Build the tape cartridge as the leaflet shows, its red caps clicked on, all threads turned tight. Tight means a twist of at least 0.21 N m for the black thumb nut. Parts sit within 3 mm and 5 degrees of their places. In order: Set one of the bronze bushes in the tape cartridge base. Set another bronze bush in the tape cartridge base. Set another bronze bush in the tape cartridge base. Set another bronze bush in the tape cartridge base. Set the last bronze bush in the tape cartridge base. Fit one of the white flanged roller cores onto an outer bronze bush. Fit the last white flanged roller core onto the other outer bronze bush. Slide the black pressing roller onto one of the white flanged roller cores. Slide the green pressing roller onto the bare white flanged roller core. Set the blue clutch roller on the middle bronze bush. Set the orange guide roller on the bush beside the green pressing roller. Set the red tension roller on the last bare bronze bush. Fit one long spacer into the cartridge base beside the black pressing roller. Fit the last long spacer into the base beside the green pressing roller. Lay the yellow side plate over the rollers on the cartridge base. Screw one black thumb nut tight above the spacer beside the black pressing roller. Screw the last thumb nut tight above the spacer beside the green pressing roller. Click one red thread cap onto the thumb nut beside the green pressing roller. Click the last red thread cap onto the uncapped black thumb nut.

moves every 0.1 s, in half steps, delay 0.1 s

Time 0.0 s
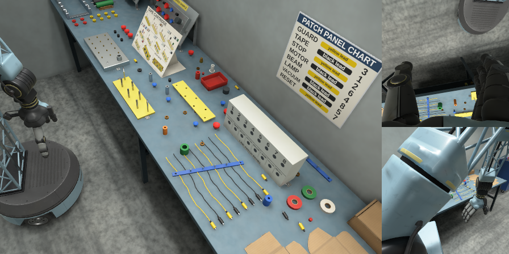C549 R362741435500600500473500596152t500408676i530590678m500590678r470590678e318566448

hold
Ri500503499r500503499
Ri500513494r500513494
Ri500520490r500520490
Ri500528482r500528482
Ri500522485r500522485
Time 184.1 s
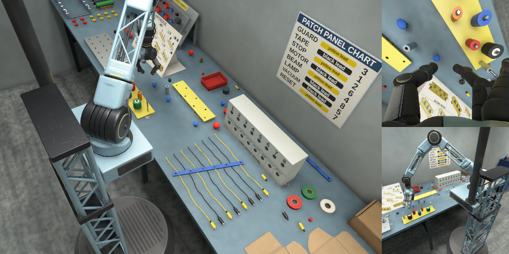C549 R453776588499600500401499511035t500470676i530625657m500528678r470622659e462620514

R605522464500482498500
R595522468500484500500
R577520473500488500500
R558518479500492500500r500503497
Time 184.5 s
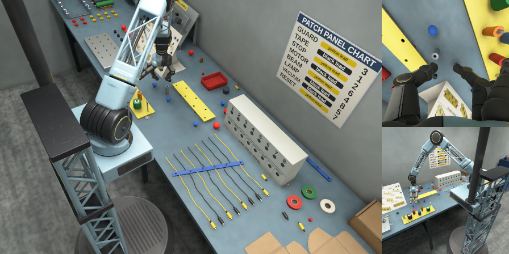C549 R474781581499600500400499499035t500470676i530625657m500528678r470622659e477621510

R532512489r500504496
hold
hold
Rr500503497
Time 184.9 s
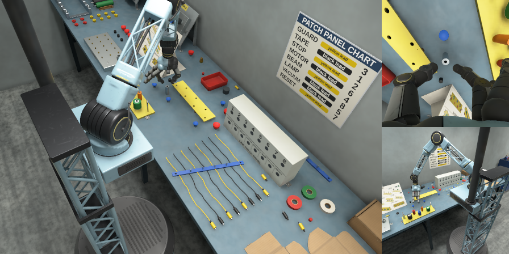C549 R479783579499600500400499496035t500470676i530625657m500528678r470622660e483623508

hold
R500512500
R496528502498498498500
R496544502
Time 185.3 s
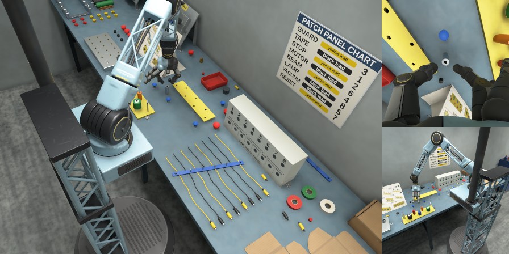C549 R479785579500600500400500496035t500470676i530625657m500528678r470621660e482623509

R496552500m500499500
R502542498t500504500m500495500
R502528498
Rt500504500m500495500
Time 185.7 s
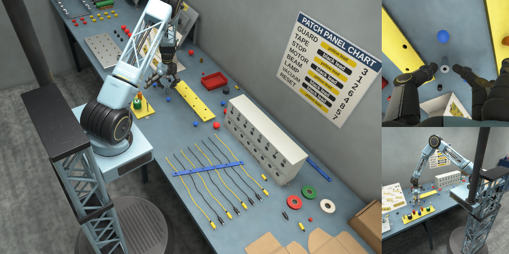C549 R479794579500600499400500496032t500471676i530625657m500526678r470621660e482629514

R498504500t500504500m500495500
Rt500504500m500495500
Rt500504500m500495500
Rt500504500m500495500
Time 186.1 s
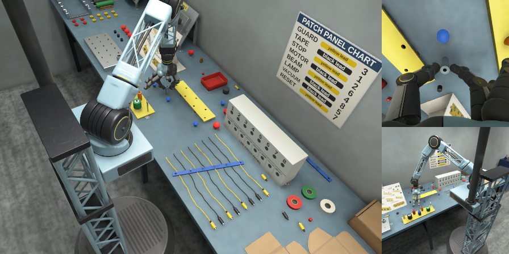C549 R479795579500600499400500496021t500475676i530625657m500520678r470621660e482630514

Rt500504500m500495500
Rt500501500m500497499
R500494500t500504498i500496504m500492496r500501499
R500486500t500508497i500493506m500487494r500497502
